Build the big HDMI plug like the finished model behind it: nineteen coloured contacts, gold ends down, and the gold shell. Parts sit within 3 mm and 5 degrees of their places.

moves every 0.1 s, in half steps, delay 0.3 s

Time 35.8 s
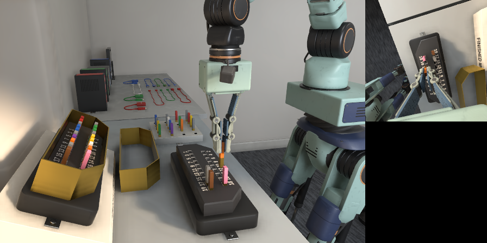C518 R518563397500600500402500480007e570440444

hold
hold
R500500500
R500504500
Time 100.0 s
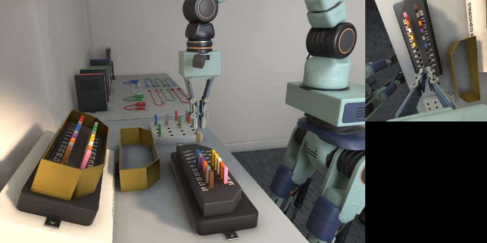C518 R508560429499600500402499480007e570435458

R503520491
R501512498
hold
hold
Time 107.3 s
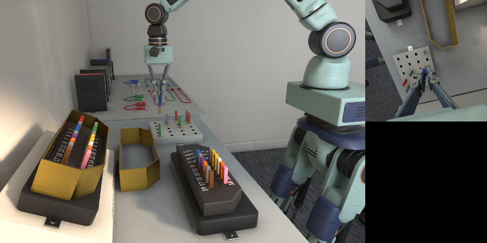C518 R477560498499600500402499480007e551445485

R534500397
R533500399
R534500402
R532500401
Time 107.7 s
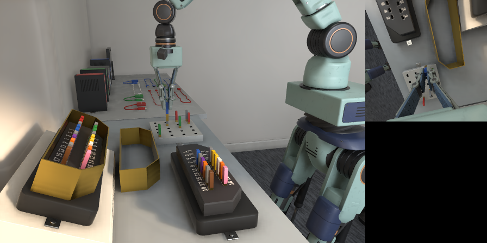C518 R484560476499600500402499480007e557440476

R533500399
R533500399e517498457
R533500399498500499500e518500455
R533502399
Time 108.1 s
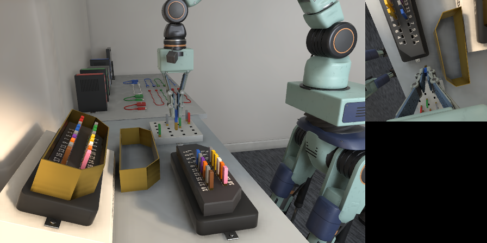C518 R491560457499600500402499480007e562438467

R532506401
R527512416
R520522443
R511526468
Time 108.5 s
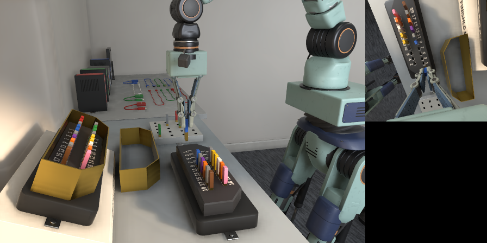C518 R500560432499600500402499480007e566438458

R505522487
R499514497
hold
hold
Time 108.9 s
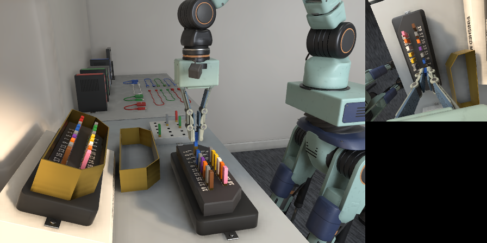C518 R505564418499600500402499480007e565440451

hold
R500506500
R500514500
R500526500
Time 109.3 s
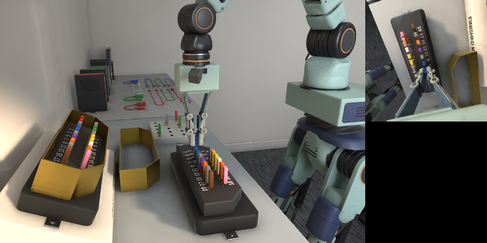C518 R504566418499600499402499480007e565441451

R500534500
R500528500
R500518500500500500513
hold
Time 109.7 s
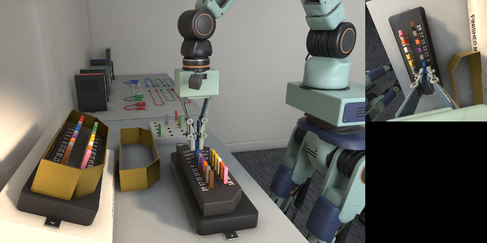C518 R504570418499600499402499480007e563442450

hold
hold
hold
hold
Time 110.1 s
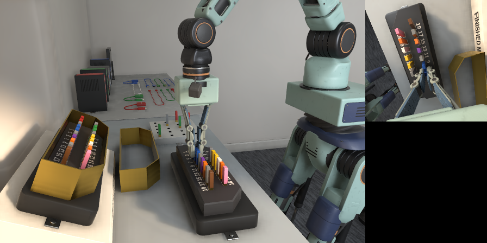C518 R504574418500600499402499480007e561444449

hold
hold
hold
hold
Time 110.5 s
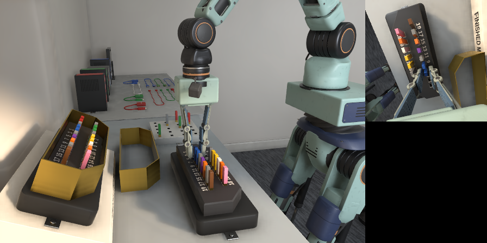C518 R504574418499600499402499480020e561444449

R500480500
R499456504
R492434516
R486428535
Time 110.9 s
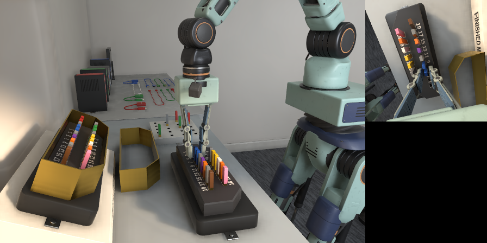C518 R505573418500600499402499480020e561444449

R476446564
R468476586
R463496595
R462504597
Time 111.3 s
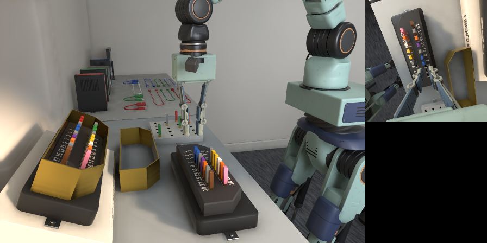C518 R502559423499600499402499480020e566439454

R461508599
R461508599e480508527
R464508598
R464508598
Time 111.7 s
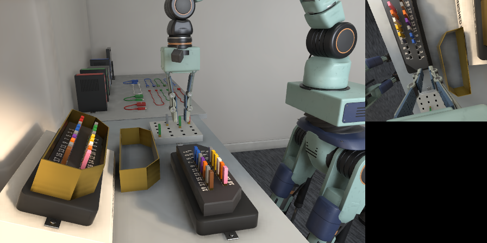C518 R494558444500600499402499480020e564437463

R461508599
R461510599502500501500
R463516593
R467526588
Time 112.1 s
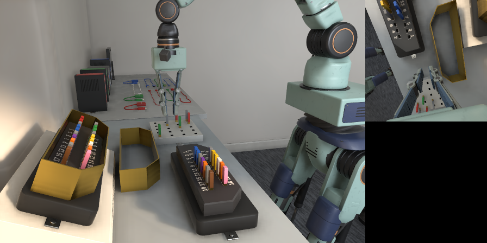C518 R485560465500600499402500480020e558440470

R474546567
R483564543
R492566518
R496558505
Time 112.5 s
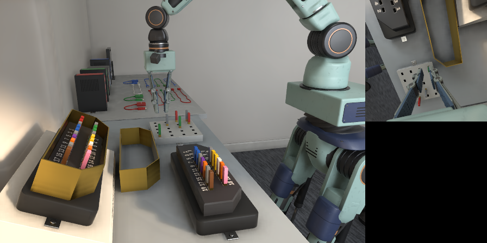C518 R477565485500600500402500480020e551445479

R500548500
R501538498
R501520498
hold
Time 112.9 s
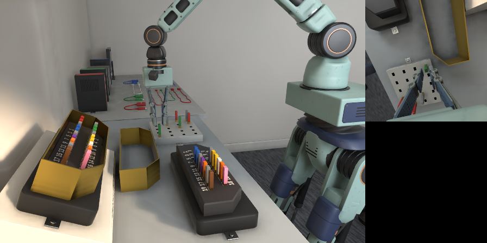C518 R476577489500600500402500480020e544452482

hold
R500500500500500500480
hold
hold
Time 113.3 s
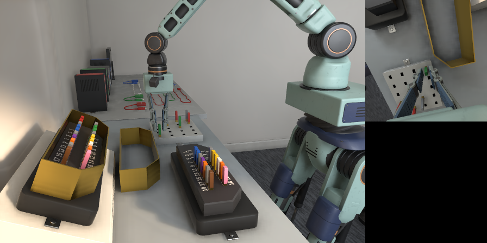C518 R476582489499600500402499480020e542455482

hold
hold
hold
R500498500
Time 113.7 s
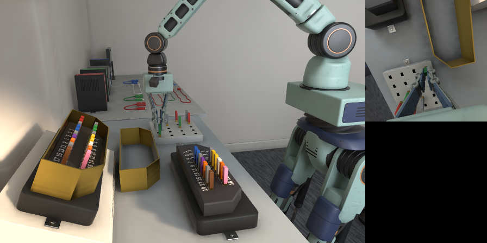C518 R476582489499600500402499480007e542455482

R500484500
R500468500
R500448500
R501434496e529468489
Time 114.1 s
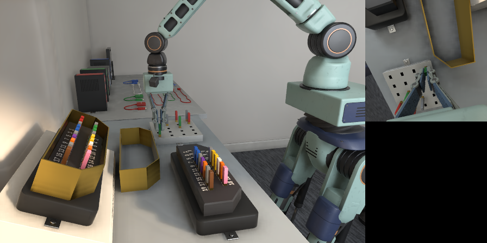C518 R476582489500600500402500480007e542455482

R509426480
R523428459
R535450436
R543476420
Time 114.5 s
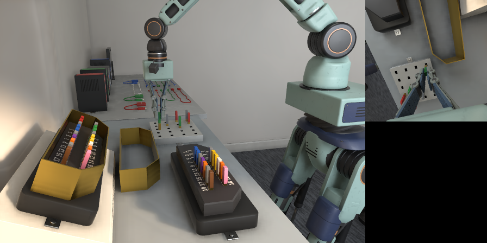C518 R476569488499600500402499480007e547449481

R548492411
R548498411
R548500411
R548500411
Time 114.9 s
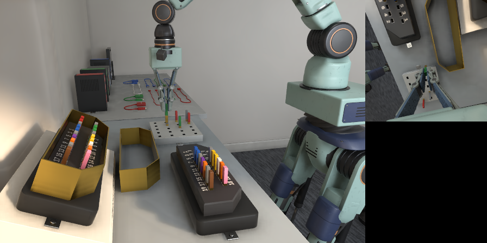C518 R484560473499600500402499480007e556441475

R548500411
R549500409
R546500410
R545500412
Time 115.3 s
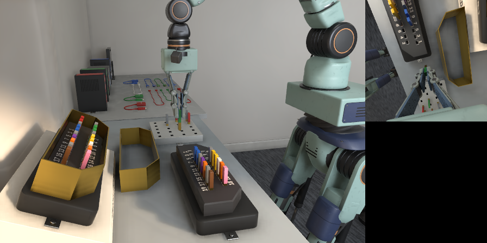C518 R495560454499600500402499480007e563437468

R547504413e523496464
R545510418
R532518437
R519526464
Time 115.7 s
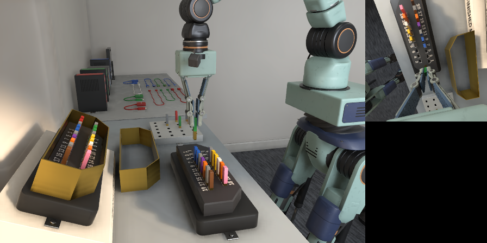C518 R505560437499600500402499480007e569435461

R508524482
R504518495
hold
hold
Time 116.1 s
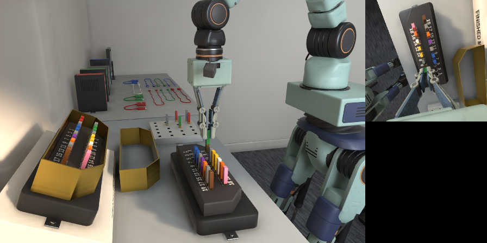C518 R513565422500600500402500480007e571436455

hold
R500500500
R500502500
R500506500
R500514500
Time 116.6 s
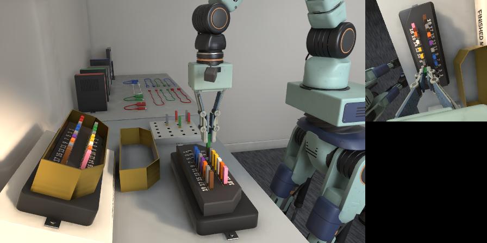C518 R513566422500600500402499480007e570437454

R500528500
R500536500
R500528500
R500516500499500502513
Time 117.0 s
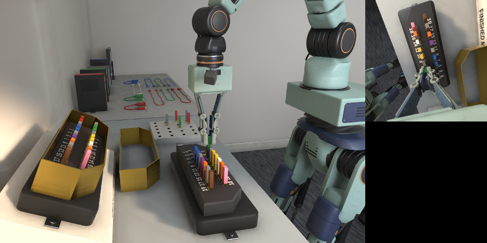C518 R513568422500600500402499480007e569437453

R500508500
R500502500500500500500
hold
hold
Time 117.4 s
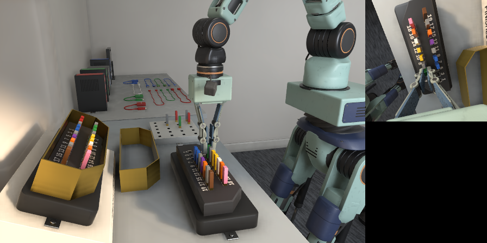C518 R513574422499600499402499480012e566440452

hold
hold
R500478500
R499454504
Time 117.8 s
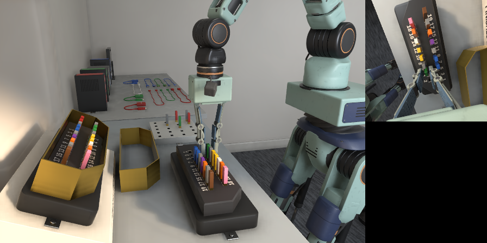C518 R513574422499600500402499480020e566440452

R494434517
R488426536
R480446565
R474474588
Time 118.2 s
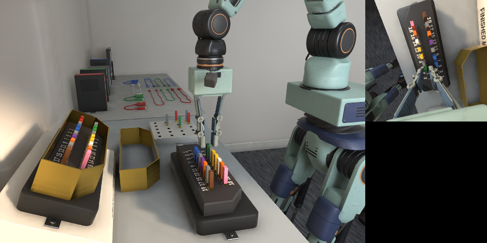C518 R513569422499600499402499480020e568438453

R470496598
R467502601
R467504601
R468506603e483506526
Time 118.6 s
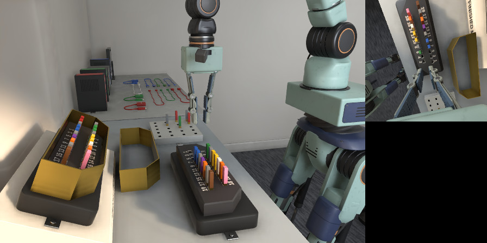C518 R508557438499600499402499480020e572433462

R470506600
R468506599
R467506601
R467506601
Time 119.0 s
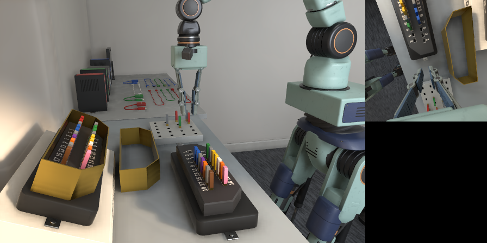C518 R500558461499600499402499480020e569433469

R470506600
R469506601
R470506600
R467506601
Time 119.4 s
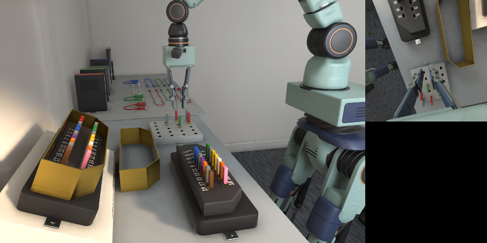C518 R493560483499600499402499480020e563436477

R468514599
R470524593
R478544571
R486562546e463538521
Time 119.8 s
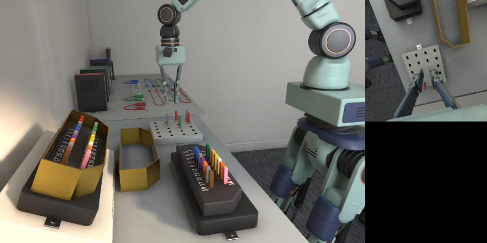C518 R485561505500600499402499480020e557441486

R493566521e468534508
R498558506
R502548501
R501538498
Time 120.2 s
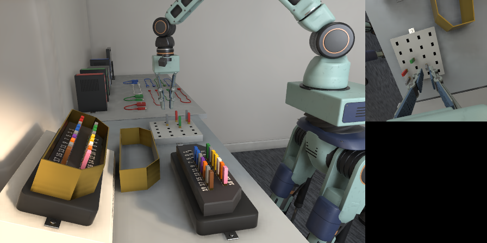C518 R481570518500600499402500480020e548449494

R501522498
hold
hold
hold
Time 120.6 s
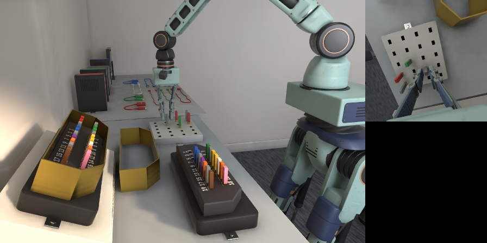C518 R481582519500600500402500480020e544455496

R500500500500500500480
hold
hold
hold
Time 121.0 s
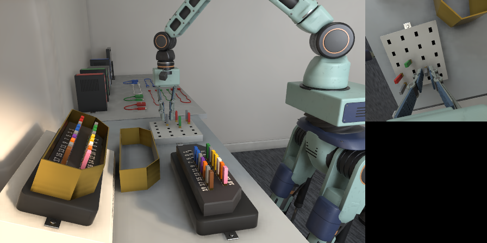C518 R481582519499600500402499480020e543455496

hold
hold
R500498500
R500482500
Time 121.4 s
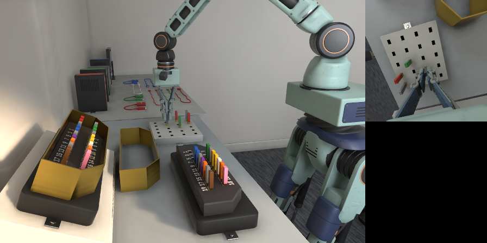C518 R481582519499600500402499480007e543455496

R500462500
R500440500
R500426494
R505422468
R513432437
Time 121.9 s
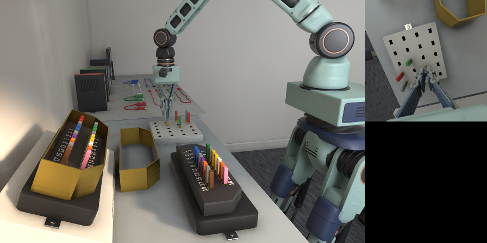C518 R481578519499600500402499480007e545453495

R521458410
R523484398
R522498393
R523500391
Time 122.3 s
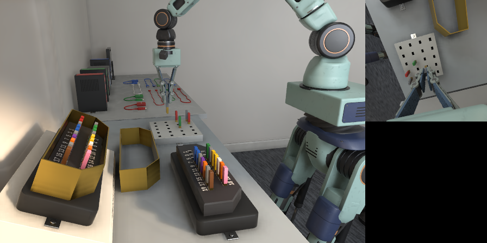C518 R482562512499600500402499480007e553444490

R525500392e519486452
R524500394
R523500391
R522500393
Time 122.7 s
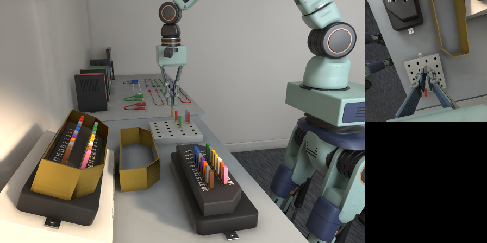C518 R488560489499600500402499480007e559438481

R525500392
R525500390498500499500
R524500394
R523500391
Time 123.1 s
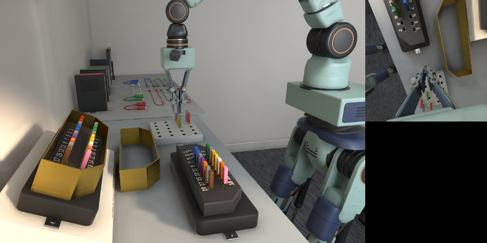C518 R493560465499600500402499480007e563436471

R522504393
R522508400
R516518423e499512460
R511526451
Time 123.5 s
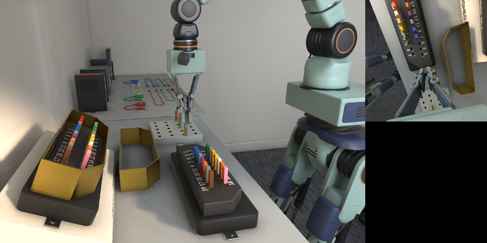C518 R499560441499600500402499480007e566436462

R504524476
R501518492
hold
hold
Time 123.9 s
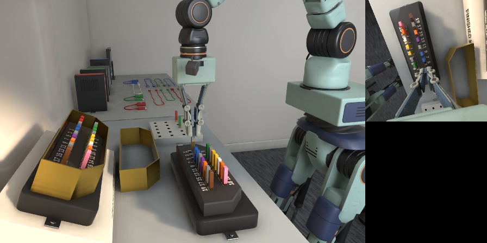C518 R503563425499600500402499480007e566439454

hold
R500506500
R500514500
R501526498
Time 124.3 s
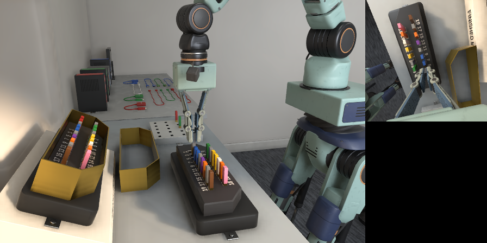C518 R503566423499600499402499480007e565440453

R500534500
R500530500
R500518500500500500513
R500508500
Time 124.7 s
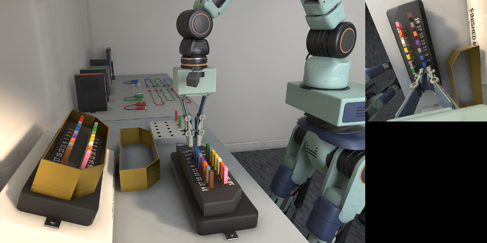C518 R504570423499600499402499480007e563441452

hold
hold
hold
hold
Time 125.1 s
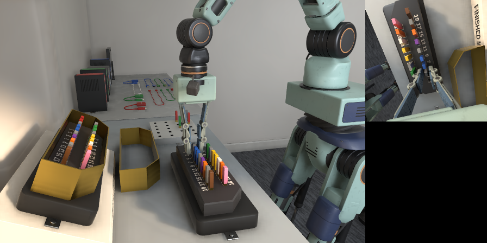C518 R504574423500600499402500480020e561443451

hold
R500478500
R501454503
R500434519
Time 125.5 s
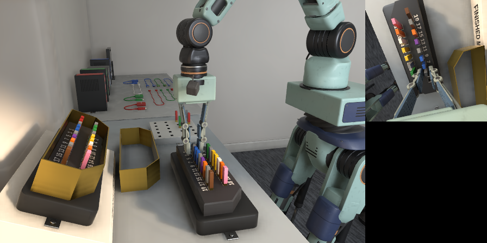C518 R503574423500600499402499480020e561443451

R494430540
R491448569
R491474592
R491494605
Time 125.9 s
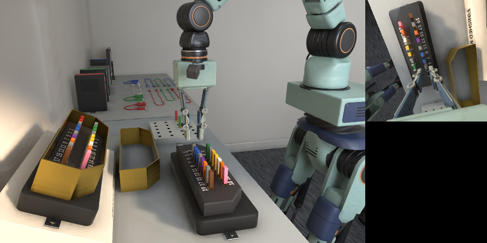C518 R503563426499600499402499480020e565439454

R489504606
R491508605
R490506602
R489506604e495500528
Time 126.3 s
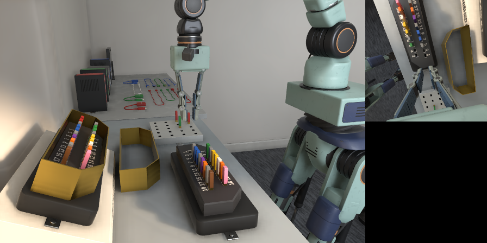C518 R501557443499600499402499480020e568434464

R490506602
R491506605502500501500
R489506604
R489506606
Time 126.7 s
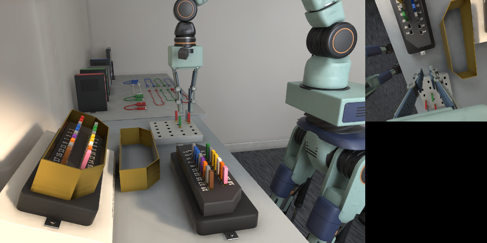C518 R498559469500600499402499480020e567434472

R489508604
R491516600
R490526596
R493546576
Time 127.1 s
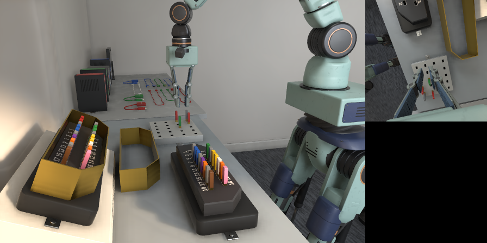C518 R496561492499600499402499480020e564435480

R496564547
R500566519
R499560504
R500548500
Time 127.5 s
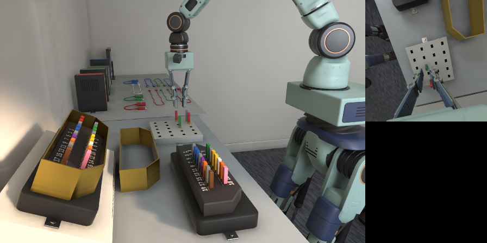C518 R494568510500600499402500480020e558440489

R500538500
R500520500
R501506498
hold
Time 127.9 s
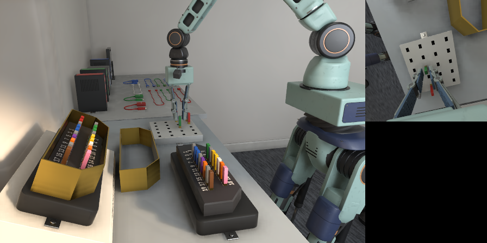C518 R493581512499600500402499480020e551446492

hold
R500500500500500500480
hold
hold
